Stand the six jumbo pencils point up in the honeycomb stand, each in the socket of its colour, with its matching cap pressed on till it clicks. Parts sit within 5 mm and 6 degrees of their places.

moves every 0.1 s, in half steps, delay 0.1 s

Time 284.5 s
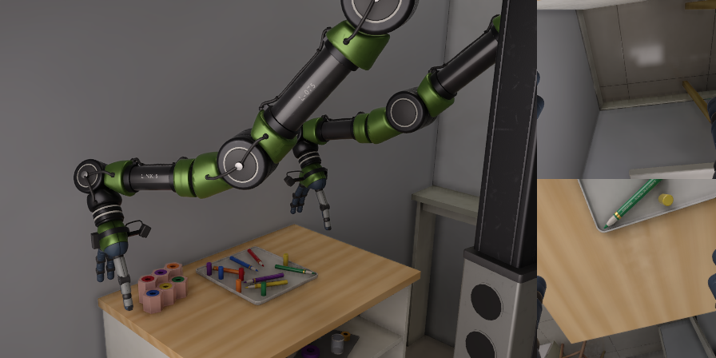C518 R531652642500600500447500585126t500425646i512574647m488574647e588569607 L420652537500600500553500415126t500575645i512426647m488426647e492577526

R504498499 L504498499
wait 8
R502496498t500501500i500499500m500499500 L504496501500502502500t500499500i500501500m500501500
R487486496502498502500t500509500i500491500m500491500 L504492509505510503500t500491500i500509500m500509500
R467470496503496506500t500512500i500488500m500488500 L506488523509524504500t500488500i500512500m500512500
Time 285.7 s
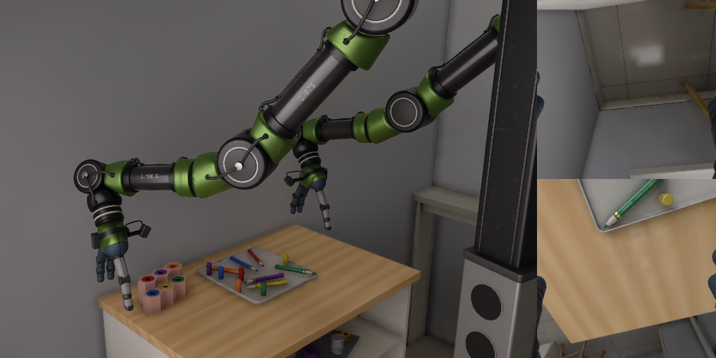C518 R531652642500600500447500585126t500425646i512573647m488573647e588569608 L420652537500600500553500415126t500575645i512426647m488426647e492577526

R436446494506492509500t500511500i500489500m500489500 L512478542513546506500t500489500i500511500m500511500
R407426491509488515500t500510499i500490499m500490499 L520468561516566507500t500489500i500511500m500511500
R388412489514486518500t500511500i500489500m500489500 L528458570516580507500t500489500i500511500m500511500
R382410488514488522500t500511500i500489500m500489500 L533454569512586508500t500489500i500511500m500511500
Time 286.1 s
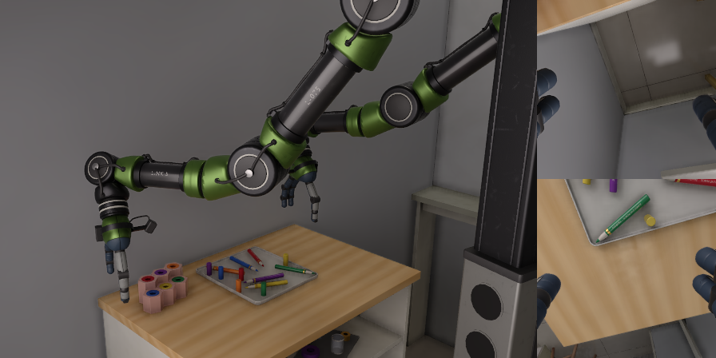C518 R521644642496600503444495583104t500439646i512560647m488560647e583565607 L421649544498600507531507405105t500562646i512440647m488440647e498581527

R386412489517490525500t500512500i500488500m500488500 L539450564507590507500t500489500i500511500m500511500
R397420491516492530500t500511500i500489500m500489500 L543446557501590506500t500489498i500511497m500511497
R421436493515494526500t500511500i500489500m500489500 L547442552495590505500t500489494i500511493m500511493
R446456494510496519500t500511500i500488500m500488500 L547442544489588506500t500488488i500512487m500512487
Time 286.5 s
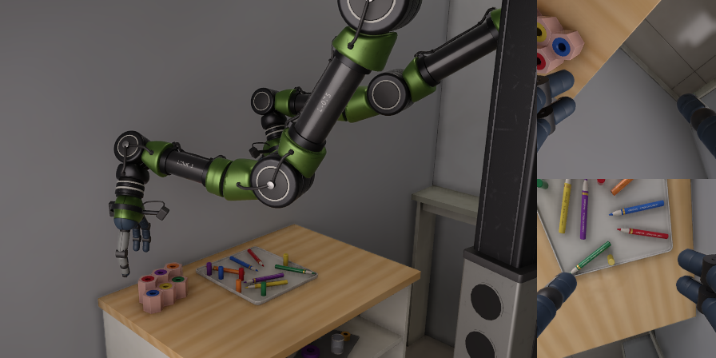C518 R500629640481598512440479578076t500453646i512546647m488546647e575558605 L427641556500599513478513403078t500548646i512453646m488453646e509587527

R473476497506498511500t500512500i500488500m500488500 L546442536485584505500t500488485i500512486m500512486
Rt500512500i500488500m500488500 L540446529483576505500t500489489i500511490m500511490
Rt500512500i500488500m500488500 L530456521487558505500t500489494i500511495m500511495
Rt500513500i500488500m500488500 L523470512491538504500t500490498i500510499m500510499
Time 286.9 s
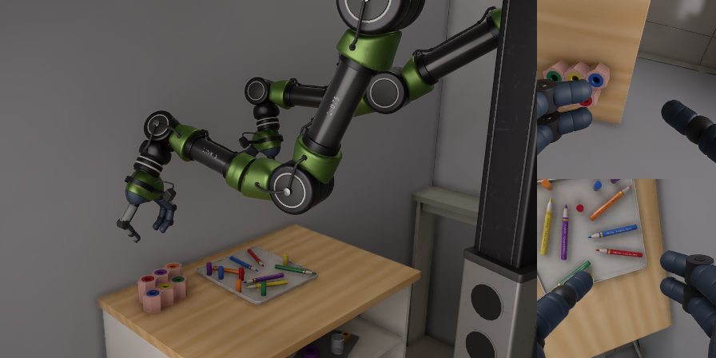C518 R492624640473595516441471575050t500466646i512533647m488533647e573557604 L435631563501600505433504426047t500533631i512469632m488469632e518590527

L513484504494520503500t500491500i500508500m500508500
Rt500509497i500493498m500493498 Lt500494498i500504499m500504499
Rt500504500i500496500m500496500 L504496499t500497500i500503500m500503500
Rt500507498i500495499m500495499 Lt500496498i500503499m500503499
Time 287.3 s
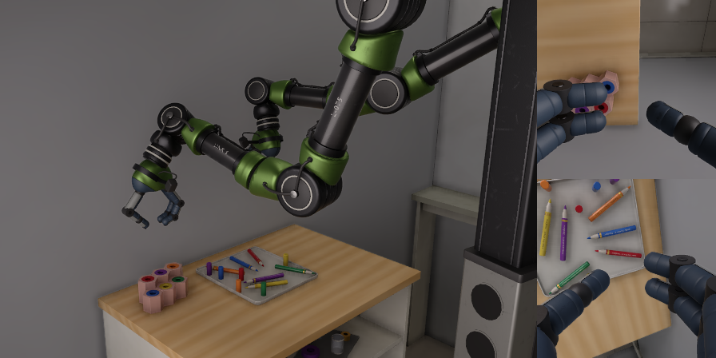C518 R492624640473595516441470575026t500479645i512521647m488521647e573557603 L437627564500600500421500439026t500522629i512479631m488479631e521591527

Rt500516494i500487496m500487496 Lt500489495i500508497m500508497
Rt500502500i500498500m500498500 Lt500498500i500501500m500501500
Rt500508497i500492498m500492498 Lt500493497i500506498m500506498
R508496499t500491504i500505502m500505502 Lt500504503i500499502m500499502
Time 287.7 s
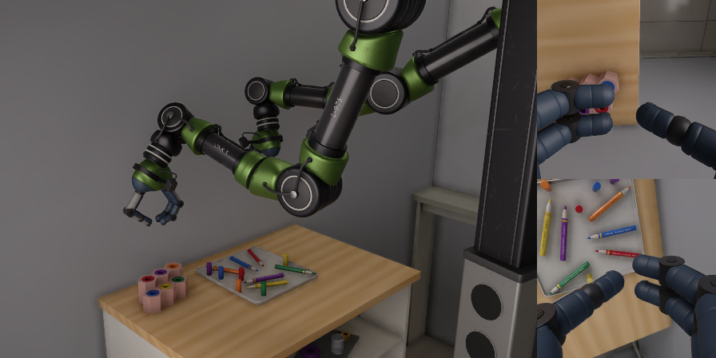C518 R492624640473595516441471575005t500490642i512512644m488512644e573557603 L437627564500600500421500439014t500515626i512484629m488484629e521591527

R509496496 L506496499
hold
Ri500503501m500503501
R504496499 Lt500501501
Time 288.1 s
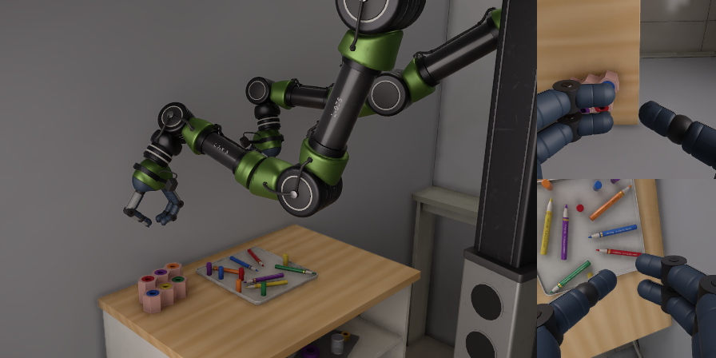C518 R492624640473595516441471575017t500483645i512516646m488516646e574558603 L437627564500600500421500439017t500518629i512483630m488483630e521591527

hold
hold
B501499499
B504492495
B508481488
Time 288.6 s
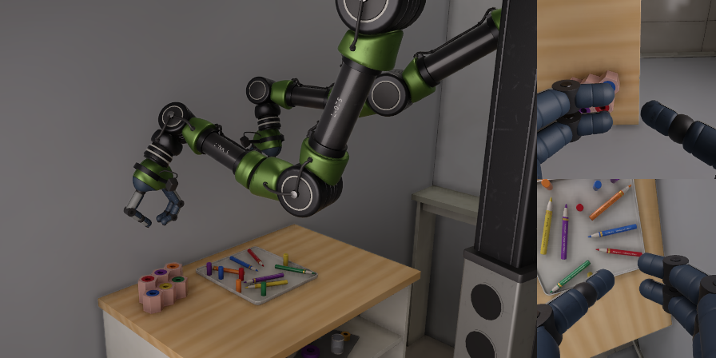C518 R493623640473595516441471575019t500482646i512517646m488517646e574558603 L437627565500600500421500439019t500519630i512483631m488483631e521591527

B514469481
B519458474
B522449469
B524443465
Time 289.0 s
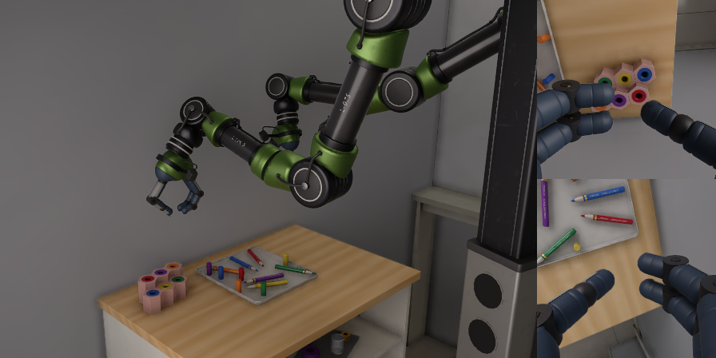C518 R509623659474595518446470579019t500482646i512517646m488517646e586558616 L449627587500600500417500444019t500519630i512483631m488483631e529591542

B526441463
B526441462
B524443464
B522448467
